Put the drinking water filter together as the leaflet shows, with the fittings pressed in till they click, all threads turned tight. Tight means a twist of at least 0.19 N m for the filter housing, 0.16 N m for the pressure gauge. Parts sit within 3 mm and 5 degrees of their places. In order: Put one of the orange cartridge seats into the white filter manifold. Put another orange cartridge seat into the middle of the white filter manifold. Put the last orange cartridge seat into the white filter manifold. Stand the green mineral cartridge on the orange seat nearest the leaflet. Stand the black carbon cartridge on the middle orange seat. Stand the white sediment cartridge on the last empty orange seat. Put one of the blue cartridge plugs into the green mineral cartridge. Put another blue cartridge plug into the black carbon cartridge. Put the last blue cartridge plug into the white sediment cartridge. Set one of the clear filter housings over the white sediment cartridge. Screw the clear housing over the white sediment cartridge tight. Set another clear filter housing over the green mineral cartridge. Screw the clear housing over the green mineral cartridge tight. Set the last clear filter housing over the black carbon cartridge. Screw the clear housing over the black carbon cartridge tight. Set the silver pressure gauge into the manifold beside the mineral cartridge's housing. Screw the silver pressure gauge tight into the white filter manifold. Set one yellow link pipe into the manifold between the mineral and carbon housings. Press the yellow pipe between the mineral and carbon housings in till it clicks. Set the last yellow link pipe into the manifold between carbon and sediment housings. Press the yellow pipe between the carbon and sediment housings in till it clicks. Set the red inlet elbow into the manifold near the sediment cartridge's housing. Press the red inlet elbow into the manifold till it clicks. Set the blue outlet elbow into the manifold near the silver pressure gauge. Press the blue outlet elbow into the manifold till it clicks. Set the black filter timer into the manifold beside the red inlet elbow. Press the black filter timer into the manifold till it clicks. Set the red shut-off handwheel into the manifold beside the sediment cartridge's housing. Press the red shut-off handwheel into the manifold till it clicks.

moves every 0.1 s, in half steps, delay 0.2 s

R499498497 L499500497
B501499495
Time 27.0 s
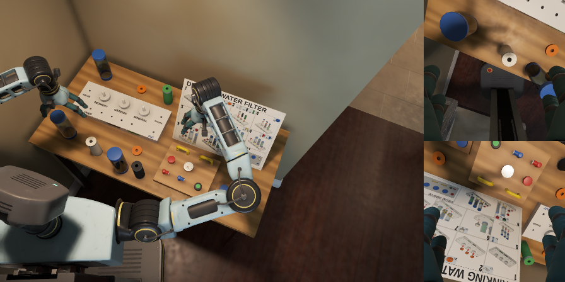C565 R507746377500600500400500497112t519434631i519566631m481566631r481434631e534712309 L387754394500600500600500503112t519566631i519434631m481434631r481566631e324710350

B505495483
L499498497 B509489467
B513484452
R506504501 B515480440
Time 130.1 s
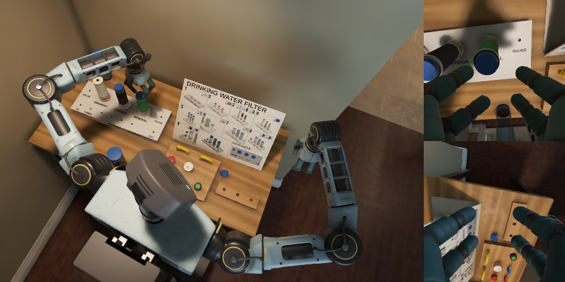C565 R583753363500600500484500401038t519473631i519528631m481527631r481473631e592713284 L435771437500600500590500457044t518530631i519470631m481488627r481528632e379712386

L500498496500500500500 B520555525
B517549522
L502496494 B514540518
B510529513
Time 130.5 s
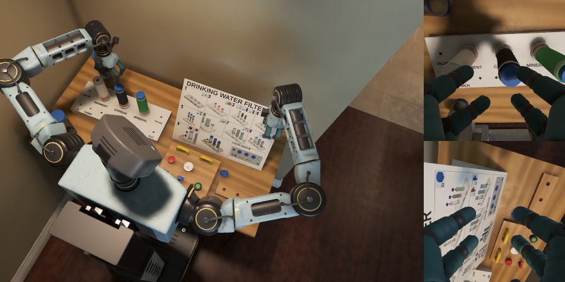C565 R560753389500600500491500400038t519473631i519528631m481527631r481473631e574713311 L408771452500600500593499463044t518530631i519470631m481488627r481528632e355713398

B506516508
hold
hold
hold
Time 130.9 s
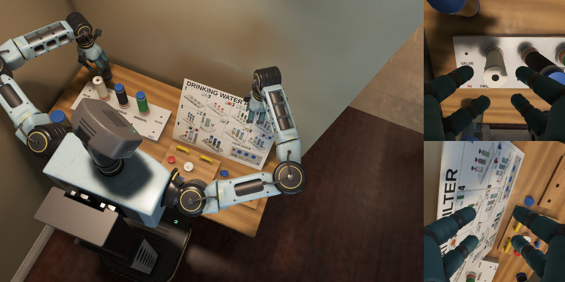C565 R554753395500600500493500400038t519473631i519528631m481527631r481473631e568713320 L401771455500600500594500465044t518530631i519470631m481488627r481528632e346712401

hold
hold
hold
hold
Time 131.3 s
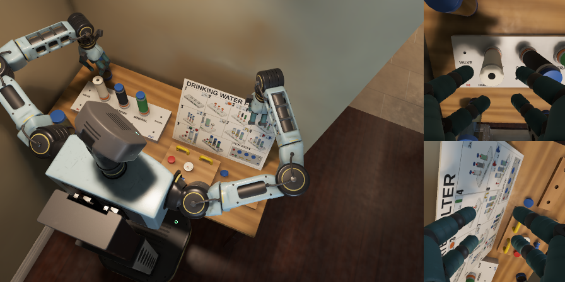C565 R555753395500600500493500400038t519473631i519528631m481527631r481473631e568713320 L401771455500600500594500465044t518530631i519470631m481488627r481528632e346713401

hold
L497514497
L492530499499500502500
L488548502497500503500e499524506
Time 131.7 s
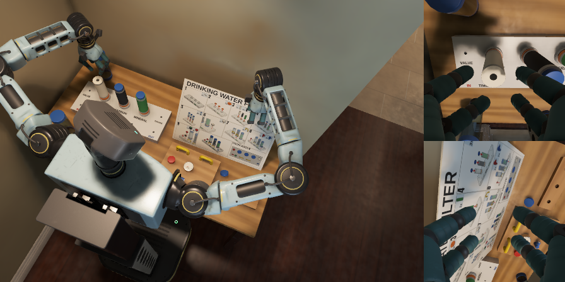C565 R555753395500600500493500400038t519473631i519528631m481527631r481473631e568713320 L401772455500600500594500465044t518530631i519470631m481488627r481528632e346713401

L488554502
L491552501
L494544498
L497534497
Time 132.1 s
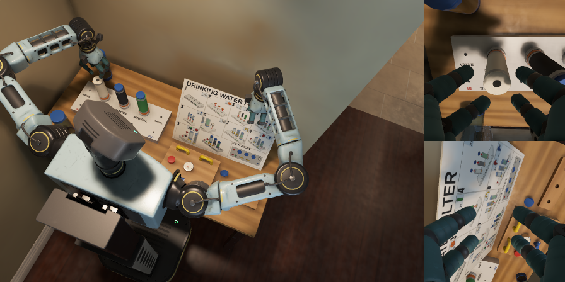C565 R555753395500600500493500400038t519473631i519528631m481527631r481473631e568713320 L399780455499600498594501465044t518530631i519470631m481488627r481528632e346716402

L499526497
L499518497
hold
hold
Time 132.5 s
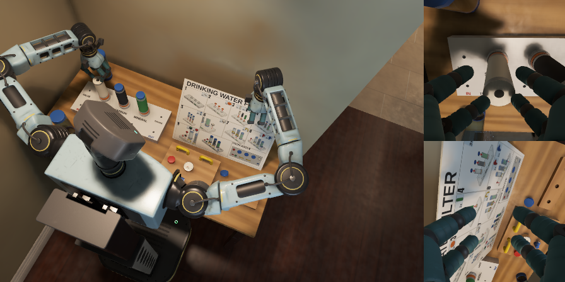C565 R555753395500600500493500400038t519473631i519528631m481527631r481473631e568713320 L399785455499600498594501465044t518530631i519470631m481488627r481528632e346718402

hold
R494516489496510500500t500497500i500503500m500503500r500497500 L498486499t500503500i500497500m500479504r500506499
R488534477491520501500 L498466499r500507499
R479560463485534500500i500502500 L498436499
R474580450481546498500 L499410497r500502499
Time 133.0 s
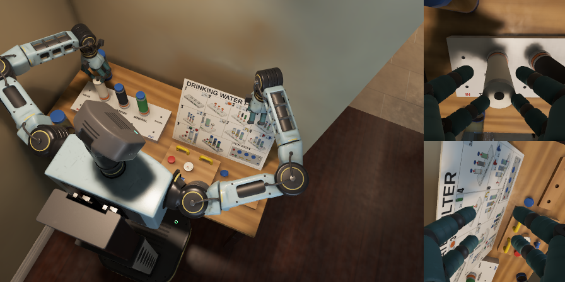C565 R554754394500600499491499400040t519472631i519528631m481528631r481472631e568713320 L399784455499600498594501465046t518531631i519469631m481480630r481530632e346718402

R471592442477554497500 L502390496
R469598436476558496500 L502382496503498499500r500499500e506466496
R469600436475558493500 L501380498e507462494
R467602436473558493500 L499388497503498499500
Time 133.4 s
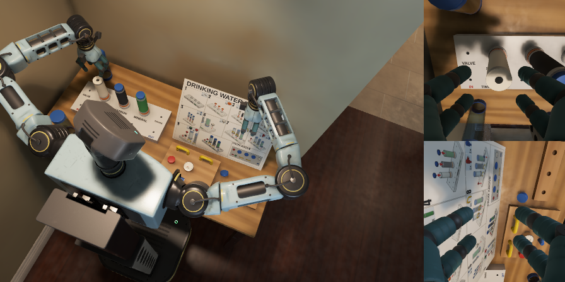C565 R550767386500599489466489407043t519470631i519530631m481530631r481470631e569717318 L399770455499600499594500465049t518533631i519468631m481467631r481533631e346714401

R466602437473556491500 L499420497
R467600436472556488500 L499456497500498500500
R469600436474556484500e500522515
R466600437475556483500e498520519
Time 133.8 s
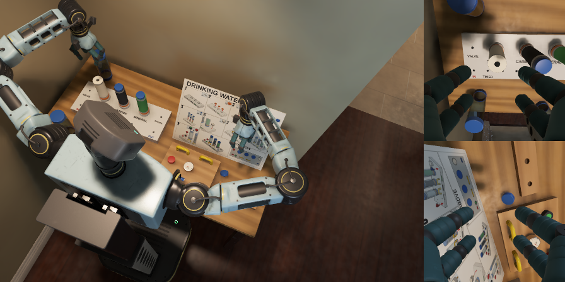C565 R545783376498597474438479425043t519470631i519530631m481530631r481470631e570722318 L399754455500600500594500466049t518533631i519468631m481467631r481533631e346710400

R468600438474556480500
R468598438476552481500
R476588450480542485500
R483572464487528490500
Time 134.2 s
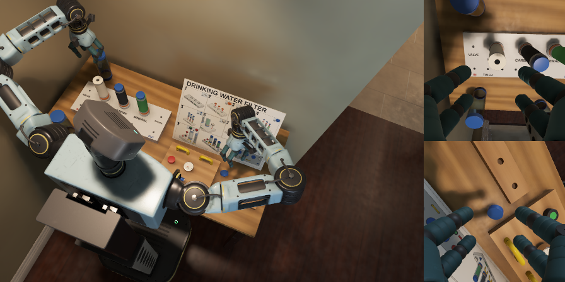C565 R540800366497592461416477451043t519470631i519530631m481530631r481470631e570725321 L399753455500600500594500466049t518533631i519468631m481467631r481533631e347710400

R491548481492514492500
R495524491497506497500
hold
hold
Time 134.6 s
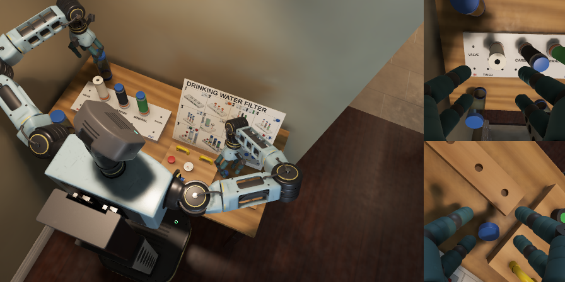C565 R537811360496589454408479467043t519470631i519530631m481530631r481470631e569729324 L399753455500600500594500466049t518533631i519468631m481467631r481533631e347710400

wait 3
R501500498 L502500496
R503500499
L502498496
hold
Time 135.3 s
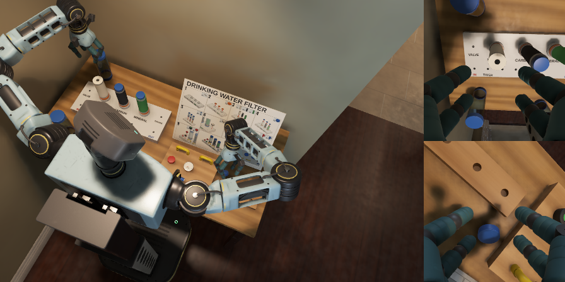C565 R537811360496589454408479468043t519470631i519530631m481530631r481470631e569729324 L399753455500600500594500466049t518533631i519468631m481467631r481533631e347710400

hold
hold
R499516497500496500500
R499534497500494500500
R497548497501492498500
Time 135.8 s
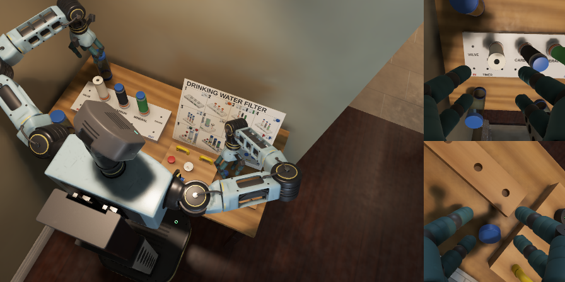C565 R537812361496589454408479467043t519470631i519530631m481530631r481470631e569729324 L399753455500600500594500466049t518533631i519468631m481467631r481533631e347710400

R499550497501494498500
R499548497
R499540497
R499528497502498501500
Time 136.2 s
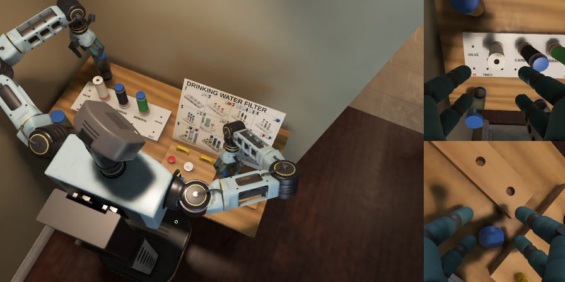C565 R537819360498589453409479464043t519470631i519530631m481530631r481470631e568732327 L399753455500600500594500466049t518533631i519468631m481467631r481533631e347710400

hold
hold
hold
hold
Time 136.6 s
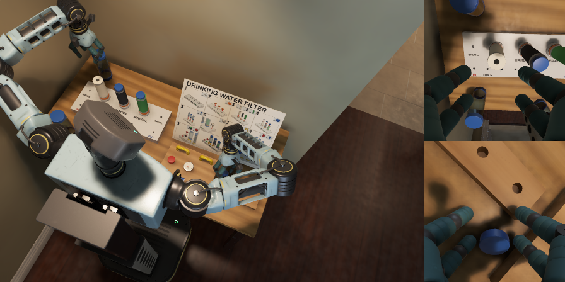C565 R537823360499589454409479463043t519470631i519530631m481530631r481470631e568733328 L399753455500600500594500466049t518533631i519468631m481467631r481533631e347710400

Rm500497501r500503501
Rm500492498r500508498
Rm500492498r500508498
Rm500492498r500508498
Rm500492498r500508498
hold
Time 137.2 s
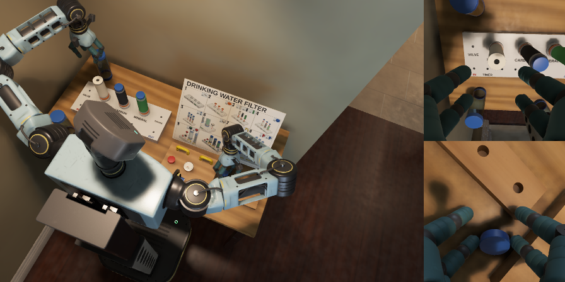C565 R537823360499589454409479463043t519470631i519530631m481525630r481476630e568733328 L399753455500600500594500466049t518533631i519468631m481467631r481533631e347710400

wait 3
R500490500
R500478500
R501462498e503480493
R499450497
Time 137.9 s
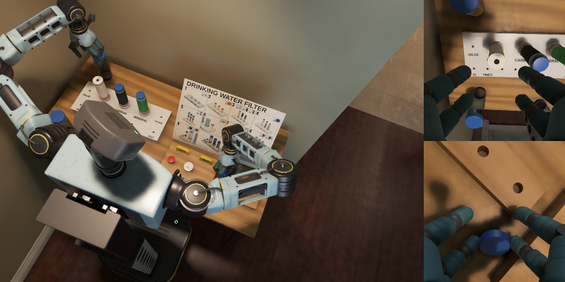C565 R537822360499589454409479463043t519470631i519530631m481524630r481476630e568733328 L399753455500600500594500466049t518533631i519468631m481467631r481533631e347710400

R499444497
R499446497
R501460498
hold
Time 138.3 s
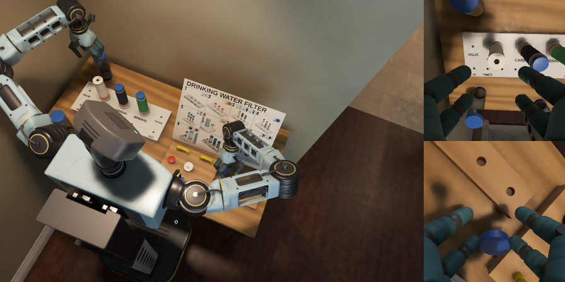C565 R537814360499589454409480463043t519470631i519530631m481524630r481476630e569729325 L399753455500600500594500466049t518533631i519468631m481467631r481533631e347710400

hold
hold
hold
R499478497 L513500486500506500500
R499452497 L527500472500514500500
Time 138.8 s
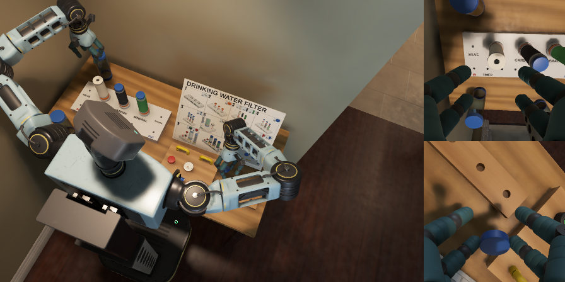C565 R537811360499589454409479463043t519470631i519530631m481524630r481476630e569728324 L399753455500600500594500466049t518533631i519468631m481467631r481533631e347710400

R499414497 L551498452500526500500
R499386497 L572498435500536500500
R499364497 L588498422500544500500
R498354499 L595500415500550500500e529476514
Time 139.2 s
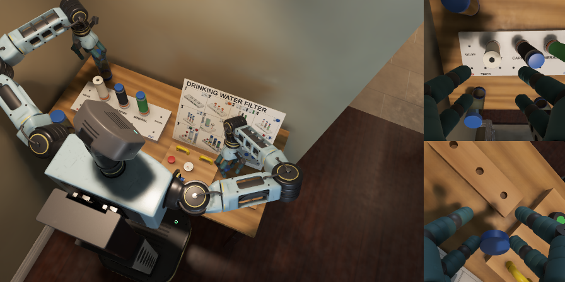C565 R537803360499589454409480463043t519470631i519530631m481524630r481476630e570725321 L404753451500600500591500458049t518533631i519468631m481467631r481533631e347709401

R495350507500500500500 L600500410499552497500
R488350517502500501500e493454506 L600500410499552497500
R478356532504502500500e488446523 L599500412498550499500
R465366550509502499500e483440540 L593500416498548499500
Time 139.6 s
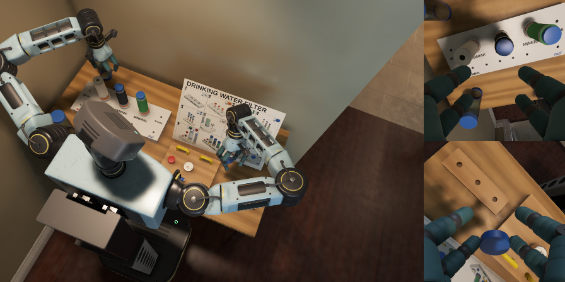C565 R537780361499589455409480463043t519470631i519530631m481524630r481476630e570720317 L420753437499600501576501435049t518533631i519468631m481467631r481533631e352705403

R452384571515502500500 L576500430498540499500
R440404589519502502500 L558500446499530497500
R429430604523502501500 L534500467499518497500
R422452615525502502500
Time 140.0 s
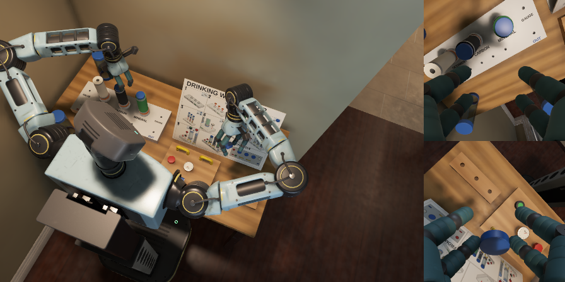C565 R530757372498593462409483463043t519470631i519530631m481524630r481476630e566710325 L435753424499600501556501417049t518533631i519468631m481467631r481533631e360701407

R417472621527502503500
R417486623530502502500
R418494626530504502500
R418498626532504503500e437482582
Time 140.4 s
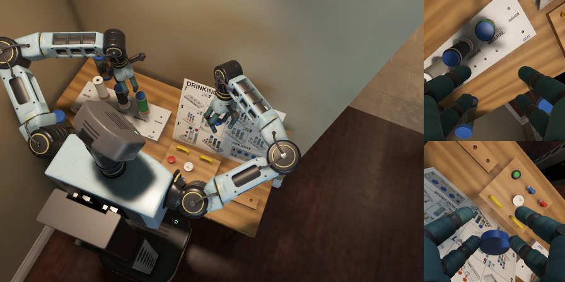C565 R518751391498597475409488461043t519470631i519530631m481524630r481476630e559705340 L437753422500600500553500415049t518533631i519468631m481467631r481533631e362700407

R418500626532502503500
R418500626532502503500
R418500626532502503500
R418500626532504503500
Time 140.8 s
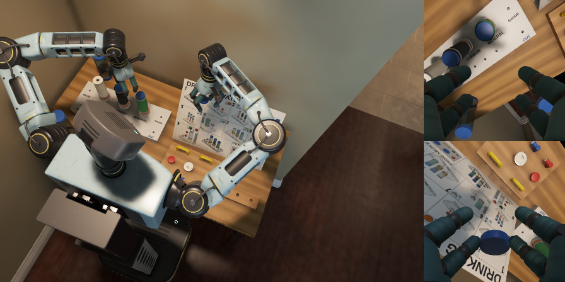C565 R507751409497599488408492461043t519470631i519530631m481524630r481476630e548702353 L437753422500600500553500415049t518533631i519468631m481467631r481533631e362701407

R418500626532504503500
R418504624533502503500
R420520620532502503500
R425542614530502502500
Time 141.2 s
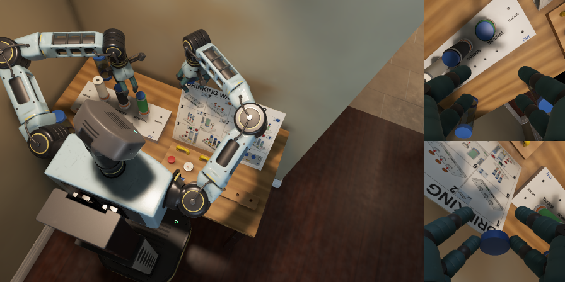C565 R494751430496600504407497462043t519470631i519530631m481524630r481476630e535703364 L437753422500600500553500415049t518533631i519468631m481467631r481533631e362701407

R438574593525502502500
R454600572521502502500
R473602543
R487588520
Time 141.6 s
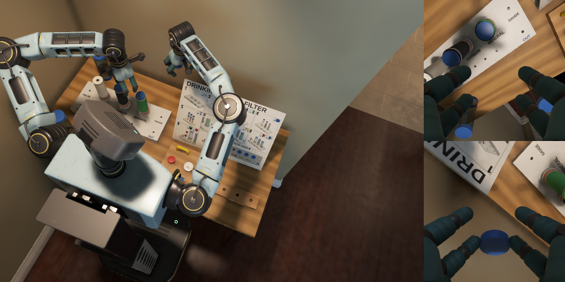C565 R483759448495598517407502463043t519470631i519530631m481524630r481476630e523709372 L437753422500600500553500415049t518533631i519468631m481467631r481533631e362701407

R495556507
R498530499
R499510497
hold
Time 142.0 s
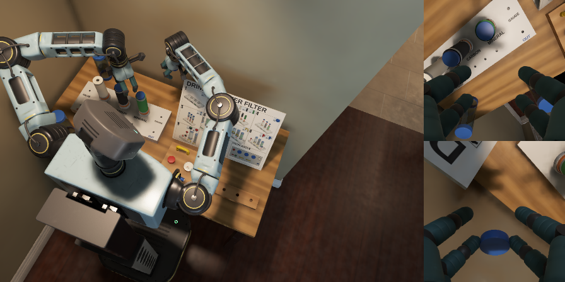C565 R480772453494597522407503464043t519470631i519530631m481524630r481476630e522714374 L437753422500600500553500415049t518533631i519468631m481467631r481533631e362701407

R502500496502500501500
hold
hold
hold
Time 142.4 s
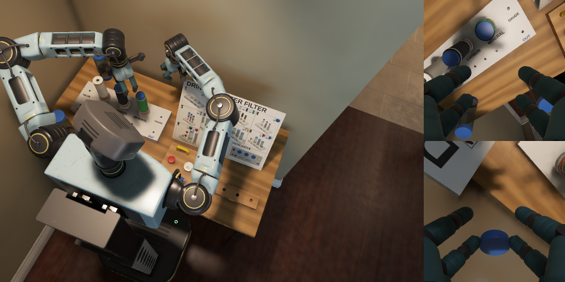C565 R480773453494597522407503464043t519470631i519530631m481524630r481476630e522714374 L437753422500600500553500415049t518533631i519468631m481467631r481533631e362701407

hold
hold
R502498496
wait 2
B500500504
B499500514
B497500528
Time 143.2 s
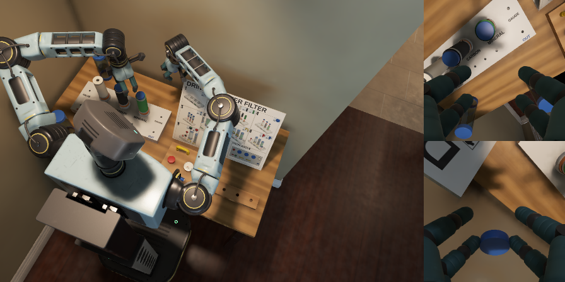C565 R480773453494597522407503464043t519470631i519530631m481524630r481476630e522714374 L437753422500600500553500415049t518533631i519468631m481467631r481533631e361701407

B495501543
B494501555
B493501565
B492501571
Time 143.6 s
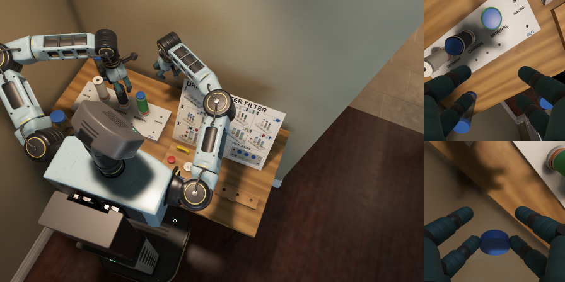C565 R467773455492597522411502455043t519470631i519530631m481524630r481476630e514714381 L426753420500600500561500421049t518533631i519468631m481467631r481533631e350701396

R502498496 B492501575
B492501575
B492500571
B493501564
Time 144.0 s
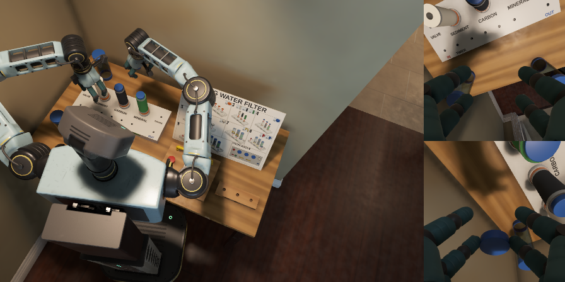C565 R431772453487597519424503435043t519470631i519530631m481524630r481476630e497714392 L400753410500600500578500437049t518533631i519468631m481467631r481533631e334701372

B494501555
B496501543
B497500529
B499500514
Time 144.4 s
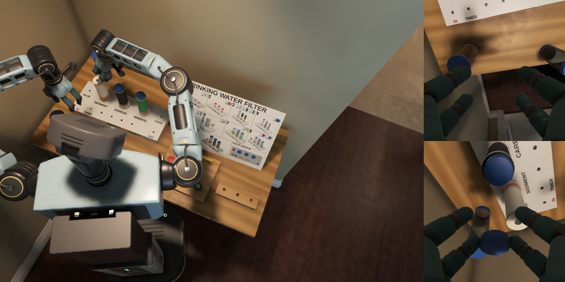C565 R407772447484597517435503424043t519470631i519530631m481524630r481476630e482714398 L383753400500600500587500451049t518533631i519468631m481467631r481533631e325701351

hold
hold
hold
hold
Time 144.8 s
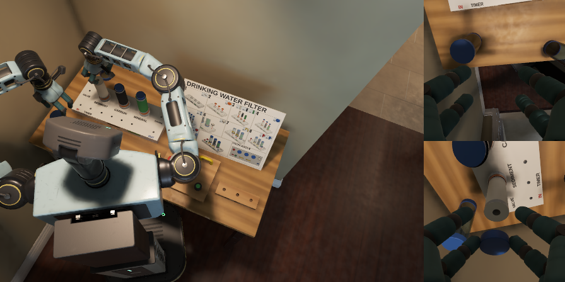C565 R404772446484597516437503422043t519470631i519530631m481524630r481476630e480714399 L381753398500600500588500453049t518533631i519468631m481467631r481533631e324701348

R500510496
R500524496
R500540496
R500546496499500502500
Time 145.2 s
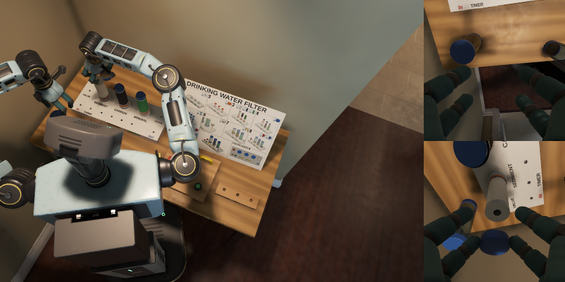C565 R404773446484597517437503422043t519470631i519530631m481524630r481476630e480715399 L381753398500600500588500453049t518533631i519468631m481467631r481533631e324701348

R499548497
R499542497
R500536496
R500526496
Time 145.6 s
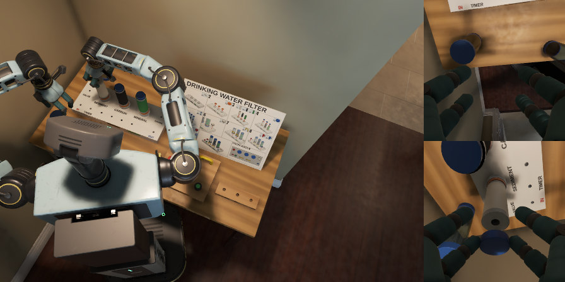C565 R403781446483597516437502422043t519470631i519530631m481524630r481476630e479718400 L381753398500600500588500453049t518533631i519468631m481467631r481533631e324701348

R502520496
R503516497
R503512499
hold
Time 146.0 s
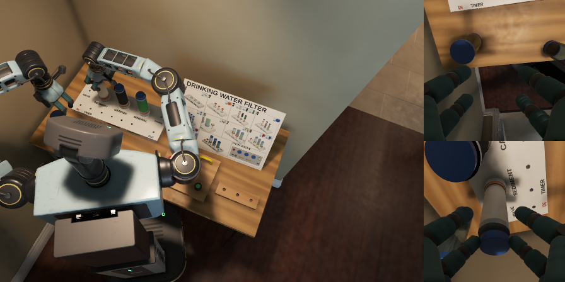C565 R403786446483597516437502422043t519470631i519530631m481524630r481476630e479720400 L381753398500600500588500453049t518533631i519468631m481467631r481533631e324701348

hold
hold
hold
Rm500497499r500504499 Lt500505500i500494500m500495500r500505500
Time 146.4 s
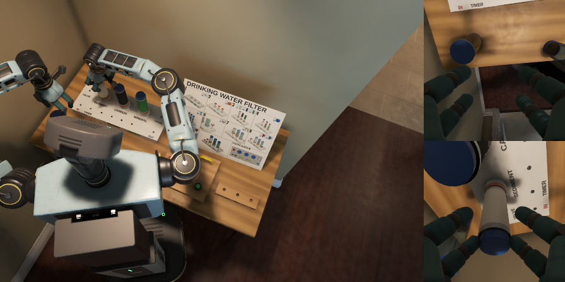C565 R403787446483597516437502422043t519470631i519530631m481524630r481476630e479721400 L381753398500600500588500453049t518533631i519468631m481467631r481533631e324701348

Rm500499500r500501500
Rt500498500i500502500m500502500r500498500
Rt500495500i500505500m500504500r500496500
Rt500496500i500504500m500504500r500496500
Rt500498500m500504500r500496500
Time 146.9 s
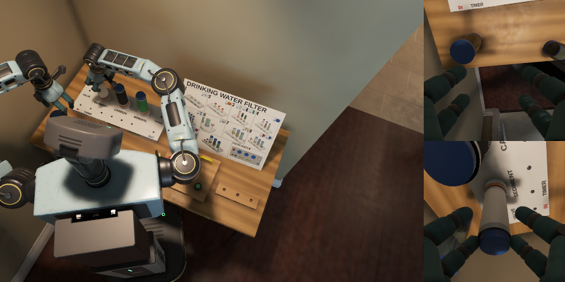C565 R403787446483597516437502422046t519468631i519531631m481526630r481474630e479721400 L381753398500600500588500453059t518538631i519462631m481463631r481537631e324701348

Rm500505501r500494501
R503494497m500505501r500494501
R503480497
R511460496500498500500
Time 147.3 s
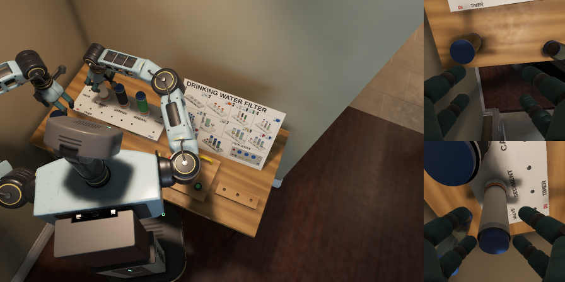C565 R403786446483597516437502422051t519466631i519533631m481531630r481469631e479721400 L381753398500600500588500453059t518538631i519462631m481462631r481538631e324701348

R535442489499492497500m500502500
R565430480497486492500
R593428470496482489500
R610430467495478487500
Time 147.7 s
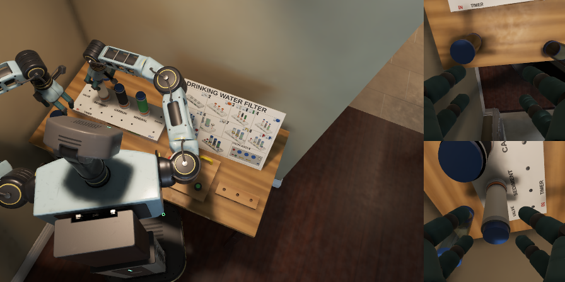C565 R407779445484597515440503420051t519466631i519533631m481533631r481467631e484716400 L381753398500600500588500453060t518538631i519462631m481462631r481538631e324701348

R620434464493476486500
R622436463493474486500
R623438462491474485500
R623438462490474487500
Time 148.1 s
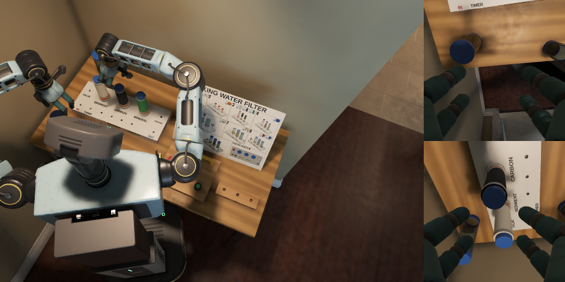C565 R427767439489599511452504412051t519466631i519533631m481534631r481467631e500709399 L382753398500600500588500453060t518538631i519462631m481462631r481538631e324701348

R623438462490474487500
R623438462490474487500
R621438463490474487500
R613444464490476487500
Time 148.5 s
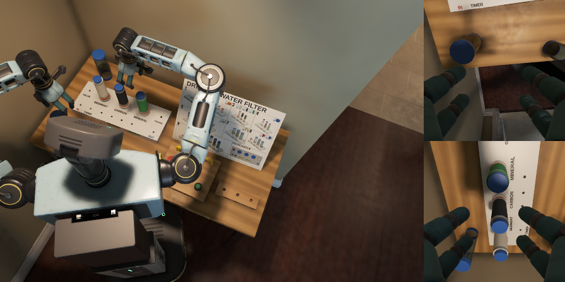C565 R447757433494600505466503406051t519466631i519533631m481534631r481467631e516706394 L382753398500600500588500453060t518538631i519462631m481462631r481538631e324701348

R591468471491480490500e554492471
R563492479492486492500
R536506487
hold
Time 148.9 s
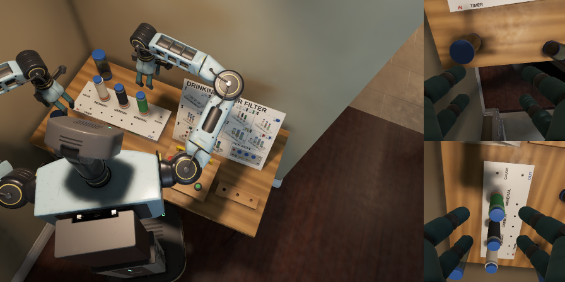C565 R461752429499600501476501403051t519466631i519533631m481534631r481467631e526705389 L382753398500600500588500453060t518538631i519462631m481462631r481538631e324701348

hold
hold
hold
hold
hold
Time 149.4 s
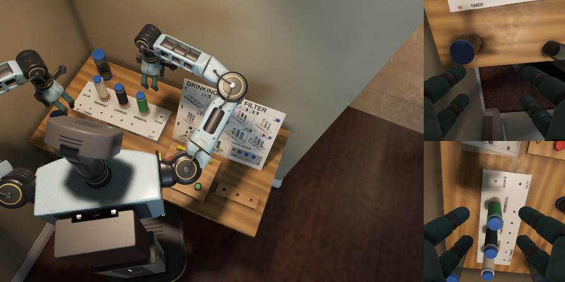C565 R462753428500600500477500403051t519466631i519533631m481534631r481467631e528705388 L382753398500600500588500453060t518538631i519462631m481462631r481538631e324700348

hold
R498500499
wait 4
B497499495
B489497481
